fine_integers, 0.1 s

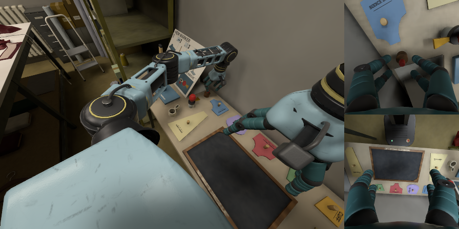R 284 24 340, 0 0 -100, 0 100 0, 112, tips 19 -66 131, 19 66 131, -19 66 131, -19 -66 131. L 614 375 92, 5 10 -99, -89 46 0, 41, tips 19 28 131, 19 -29 131, -19 -28 131, -19 28 131. Base. Camera 97 62 561, 34 49 -80, 82 -58 0
28429,2443,33955,6,-31403,30,11170,1858,-6584,13116,1857,6568,13122,-1857,6568,13122,-1857,-6568,13122,61434,37530,9224,-15784,26040,918,4091,1859,2830,13065,1857,-2881,13114,-1857,-2846,13119,-1857,2816,13094,0,0,0

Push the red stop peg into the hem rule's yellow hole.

28402,2456,33959,7,-31406,9,11170,1858,-6583,13117,1857,6567,13123,-1857,6567,13123,-1857,-6567,13123,61574,37855,9012,-15784,25888,942,4096,1859,2832,13063,1857,-2878,13108,-1857,-2848,13113,-1857,2822,13089,5,7,1
